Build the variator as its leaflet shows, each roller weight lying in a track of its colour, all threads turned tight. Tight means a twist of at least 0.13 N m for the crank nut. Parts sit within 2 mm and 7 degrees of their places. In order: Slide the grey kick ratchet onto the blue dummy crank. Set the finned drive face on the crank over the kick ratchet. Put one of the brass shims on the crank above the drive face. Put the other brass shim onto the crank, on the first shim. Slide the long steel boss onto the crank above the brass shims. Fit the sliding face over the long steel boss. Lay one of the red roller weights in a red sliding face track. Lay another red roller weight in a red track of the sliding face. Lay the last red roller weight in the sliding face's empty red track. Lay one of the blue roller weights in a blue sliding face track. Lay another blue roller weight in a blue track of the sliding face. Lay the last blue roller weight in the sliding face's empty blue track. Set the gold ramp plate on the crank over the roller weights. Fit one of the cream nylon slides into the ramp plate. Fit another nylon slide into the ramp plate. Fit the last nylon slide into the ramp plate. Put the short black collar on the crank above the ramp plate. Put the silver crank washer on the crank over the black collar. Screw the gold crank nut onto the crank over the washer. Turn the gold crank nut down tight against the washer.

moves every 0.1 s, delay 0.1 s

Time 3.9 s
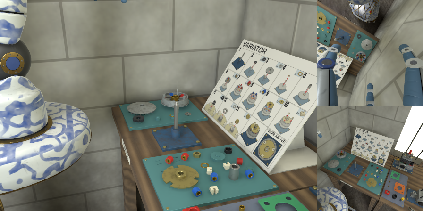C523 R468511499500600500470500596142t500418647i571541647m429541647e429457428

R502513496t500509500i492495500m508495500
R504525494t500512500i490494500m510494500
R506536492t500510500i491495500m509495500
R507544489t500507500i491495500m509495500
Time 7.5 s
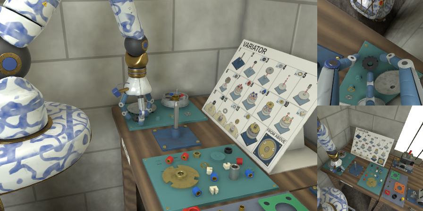C523 R482607478500600500470500595054t500465646i530517647m470518647e456474445

Rt500505500i495497500m504497500
hold
Rt500505500i495497500m505497500
Rt500505500i495497500m505497500
Rt500505500i495497500m505497500
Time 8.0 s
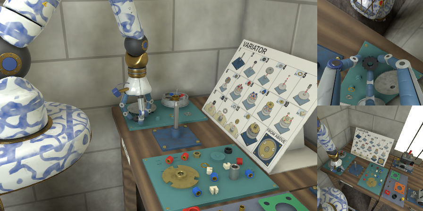C523 R482607478500600500470500595043t500470646i525514647m474515647e456474445

Rt500505500i495497500m505497500
Rt500501500i499499500m501500500
Rt500505498i493496497m507496497
Rt500510496i486492494m513492494
Rt500513494i482490491m517490491
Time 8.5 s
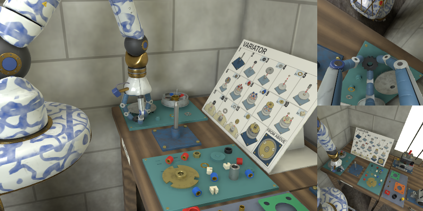C523 R482607478500600500470500595036t500474646i522513647m477513647e456474445

hold
Rt500512495
R500497500m516491493
R500494500i484490492
